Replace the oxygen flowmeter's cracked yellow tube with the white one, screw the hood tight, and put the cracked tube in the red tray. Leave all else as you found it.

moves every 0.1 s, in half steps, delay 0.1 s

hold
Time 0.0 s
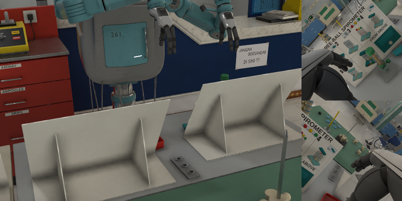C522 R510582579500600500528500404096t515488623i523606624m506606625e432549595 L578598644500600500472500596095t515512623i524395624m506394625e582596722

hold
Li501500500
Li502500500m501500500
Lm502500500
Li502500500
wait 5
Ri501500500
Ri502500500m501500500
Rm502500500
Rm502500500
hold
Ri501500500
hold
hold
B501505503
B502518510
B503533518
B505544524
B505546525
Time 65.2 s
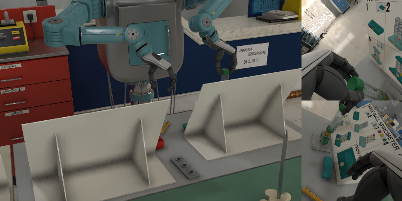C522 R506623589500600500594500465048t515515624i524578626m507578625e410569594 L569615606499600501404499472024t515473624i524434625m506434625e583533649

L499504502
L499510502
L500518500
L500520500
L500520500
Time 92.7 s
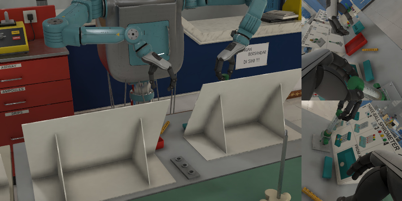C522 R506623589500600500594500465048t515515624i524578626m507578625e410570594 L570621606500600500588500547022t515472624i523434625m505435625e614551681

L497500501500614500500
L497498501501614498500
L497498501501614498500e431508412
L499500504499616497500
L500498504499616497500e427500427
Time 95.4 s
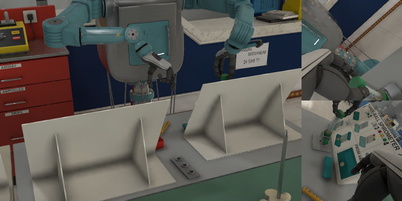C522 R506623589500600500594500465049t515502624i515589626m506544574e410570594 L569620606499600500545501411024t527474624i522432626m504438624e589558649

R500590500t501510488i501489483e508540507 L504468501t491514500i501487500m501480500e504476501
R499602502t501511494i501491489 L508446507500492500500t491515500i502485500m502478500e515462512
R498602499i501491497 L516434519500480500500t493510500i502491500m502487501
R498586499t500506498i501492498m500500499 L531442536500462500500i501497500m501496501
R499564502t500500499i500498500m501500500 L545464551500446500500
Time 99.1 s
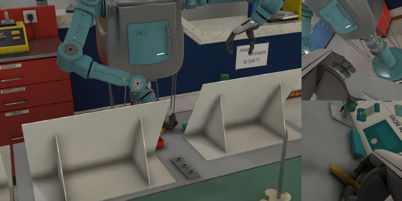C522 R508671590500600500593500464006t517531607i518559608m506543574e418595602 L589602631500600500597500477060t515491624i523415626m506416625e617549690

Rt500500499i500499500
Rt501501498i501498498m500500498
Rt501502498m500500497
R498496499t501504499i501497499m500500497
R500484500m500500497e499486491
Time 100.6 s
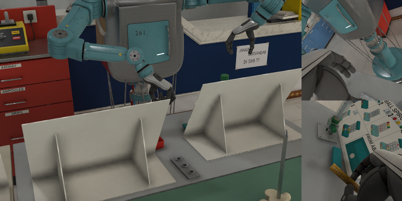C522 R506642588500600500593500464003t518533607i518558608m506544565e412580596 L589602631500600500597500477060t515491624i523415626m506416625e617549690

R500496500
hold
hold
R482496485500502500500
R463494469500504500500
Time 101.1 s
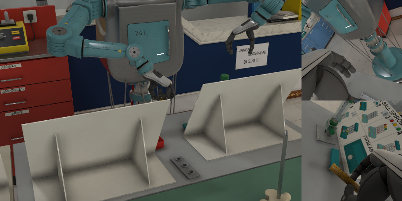C522 R506639588500600500593500464003t518533607i518558608m506544565e412578596 L589602631500600501597500477060t515491624i523415626m506416625e617549690

R442490450500506500500
R428490441500508500500
R422496436500510500500
R425502439500508500500
R441504452499506502500e467482513
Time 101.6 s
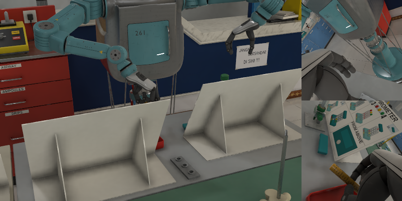C522 R489638574500600500591500458003t518533607i518558608m506544565e400573599 L589602631500600500597500477060t515491624i523415626m506416625e617549690

R460504465499506502500
R479502481
hold
hold
hold
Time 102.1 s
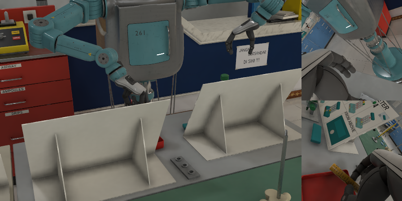C522 R482638568500600500589500455003t518533607i518558608m506544565e395571601 L589602631500600501597500477060t515491624i523415626m506416625e617549690

R508522497
R514548492
R517572489
R518584487
R515584489
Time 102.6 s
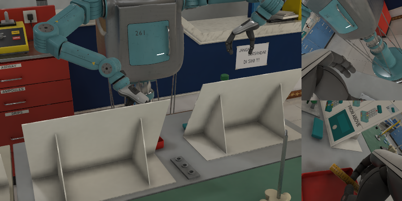C522 R484647566500600500589501455003t518533607i518558608m506544565e399575600 L589602631500600501597500477060t515491624i523415626m506416625e617549690

R509574493
R503562497
R500552500e517520500
R500542500
R500530500
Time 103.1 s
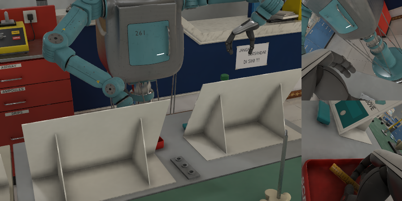C522 R486667565499600500589501455003t518533607i518558608m506544565e406584600 L589602631500600500597500477060t515491624i523415626m506416625e617549690

R500518500
hold
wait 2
Rt499501499i500498499
R498500499t499500500i500499500
Rt500499500i500501500
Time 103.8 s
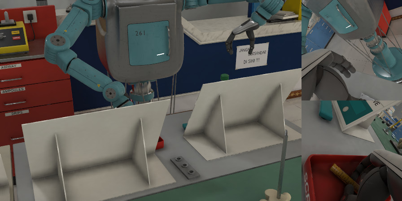C522 R487670565500600500589500455002t518533607i518557608m506544565e407586600 L589602631500600500597500477060t515491624i523415626m506416625e617549690

R500496500t501498500i500502500
R500478500t501497500i500503500
R501456498t500497500
R500434500t499495500i499506500m500500503
R499416502t499498500m500500506
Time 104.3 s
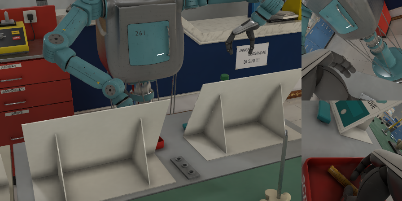C522 R486665565500600500589500455007t518530607i518561608m506544565e406584600 L589602631500600501597500477060t515491624i523415626m506416625e617549690

R497402503m500500506
R492398505m500500506
R482398513e461446507
R471402519
R464414523
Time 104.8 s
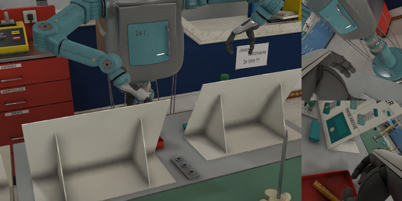C522 R484640566500600500589500455012t517528607i517566608m506543573e397572600 L589602631500600501597500477060t515491624i523415626m506416625e617549690

R464428523m500500501
R469446518
R478462513
R489480506
R497494503
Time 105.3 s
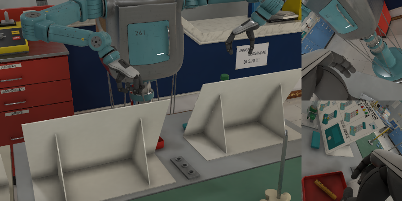C522 R477624571500600500589500455012t517528607i517566608m506543574e387564605 L589602631500600501597500477060t515491624i523415626m506416625e617549690

hold
hold
hold
hold
hold
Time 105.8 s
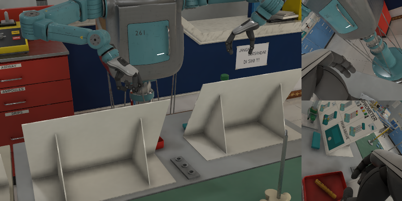C522 R476622571500600500589500455012t517528607i517566608m506543574e386564605 L589602631500600500597500477060t515491624i523415626m506416625e617549690

hold
hold
hold
hold
hold
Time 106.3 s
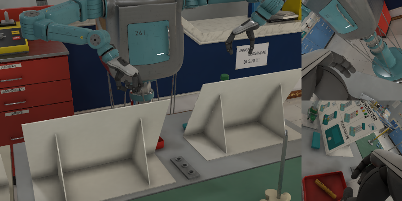C522 R476622571500600500589500455012t517528607i517566608m506543574e387564605 L589602631500600500597500477060t515491624i523415626m506416625e617549690

done
